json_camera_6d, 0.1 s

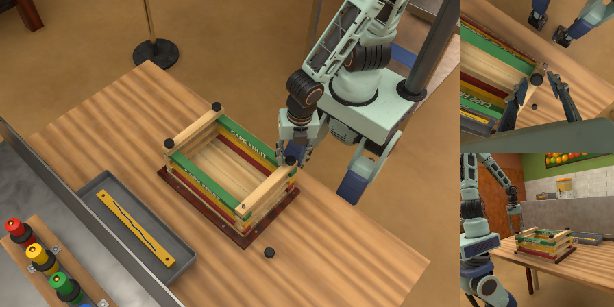R 175 12 1187, 1 58 81, 100 -4 2, 52. Base. Camera 1154, -1 -58 -81
{"arm": {"position": [0.175, 0.012, 1.187], "rotation": [-0.044, -0.811, 0.583, 0.999, -0.042, 0.017], "gripper": 0.052}, "base": [0.000, 0.000, 0.000]}

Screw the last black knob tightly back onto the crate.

{"arm": {"position": [0.175, 0.008, 1.182], "rotation": [-0.043, -0.811, 0.583, 0.999, -0.042, 0.016], "gripper": 0.052}, "base": [0.000, 0.000, 0.000]}
